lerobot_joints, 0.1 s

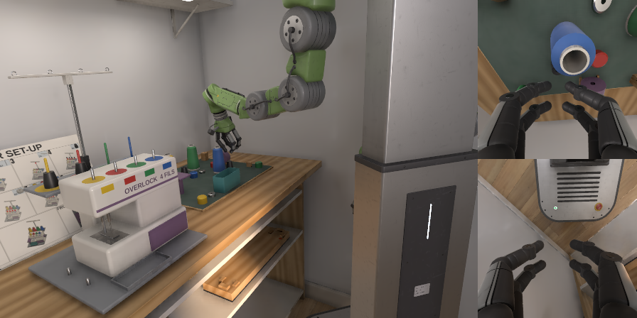R joints -28 -47 41 77 24 -83 -38, 229 -118 649, 0 0 -100, 0 100 0, 40, tips 18 -28 146, 18 28 147, -18 28 147, -18 -28 147. L joints 24 9 55 38 58 -121 -125, 578 339 901, 17 -24 -96, 83 56 0, 20, tips 18 19 145, 18 -17 145, -18 -17 145, -18 16 144. Torso joints 738. Base. Camera -758 586 1236, 94 -20 -27, -22 -97 -7
{"right_j1.pos": -28.2, "right_j2.pos": -47.2, "right_j3.pos": 40.7, "right_j4.pos": 76.5, "right_j5.pos": 23.8, "right_j6.pos": -82.9, "right_j7.pos": -38.0, "right_grip.pos": 32, "right_thumb_x.pos": 18.4, "right_thumb_y.pos": -28.2, "right_thumb_z.pos": 146.2, "right_index_x.pos": 18.4, "right_index_y.pos": 27.6, "right_index_z.pos": 146.6, "right_middle_x.pos": -18.4, "right_middle_y.pos": 27.6, "right_middle_z.pos": 146.6, "right_ring_x.pos": -18.4, "right_ring_y.pos": -27.6, "right_ring_z.pos": 146.6, "left_j1.pos": 23.9, "left_j2.pos": 8.5, "left_j3.pos": 55.3, "left_j4.pos": 37.7, "left_j5.pos": 58.4, "left_j6.pos": -121.0, "left_j7.pos": -125.4, "left_grip.pos": 16, "left_thumb_x.pos": 18.5, "left_thumb_y.pos": 18.8, "left_thumb_z.pos": 145.2, "left_index_x.pos": 18.4, "left_index_y.pos": -16.8, "left_index_z.pos": 144.6, "left_middle_x.pos": -18.4, "left_middle_y.pos": -16.8, "left_middle_z.pos": 144.6, "left_ring_x.pos": -18.4, "left_ring_y.pos": 16.1, "left_ring_z.pos": 144.3, "t1.pos": 738.2, "forward.pos": 0.0, "left.pos": 0.0, "turn_left.pos": 0.0}

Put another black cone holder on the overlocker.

{"right_j1.pos": -28.2, "right_j2.pos": -47.2, "right_j3.pos": 40.7, "right_j4.pos": 76.5, "right_j5.pos": 23.8, "right_j6.pos": -82.9, "right_j7.pos": -38.0, "right_grip.pos": 32, "right_thumb_x.pos": 18.4, "right_thumb_y.pos": -28.2, "right_thumb_z.pos": 146.3, "right_index_x.pos": 18.4, "right_index_y.pos": 27.9, "right_index_z.pos": 146.6, "right_middle_x.pos": -18.4, "right_middle_y.pos": 27.9, "right_middle_z.pos": 146.6, "right_ring_x.pos": -18.4, "right_ring_y.pos": -27.9, "right_ring_z.pos": 146.6, "left_j1.pos": 24.0, "left_j2.pos": 8.4, "left_j3.pos": 55.5, "left_j4.pos": 37.7, "left_j5.pos": 58.5, "left_j6.pos": -121.1, "left_j7.pos": -125.5, "left_grip.pos": 25, "left_thumb_x.pos": 18.5, "left_thumb_y.pos": 24.1, "left_thumb_z.pos": 146.4, "left_index_x.pos": 18.4, "left_index_y.pos": -23.6, "left_index_z.pos": 146.8, "left_middle_x.pos": -18.4, "left_middle_y.pos": -23.7, "left_middle_z.pos": 146.8, "left_ring_x.pos": -18.4, "left_ring_y.pos": 23.8, "left_ring_z.pos": 146.2, "t1.pos": 738.2, "forward.pos": 0.1, "left.pos": 0.0, "turn_left.pos": 0.0}
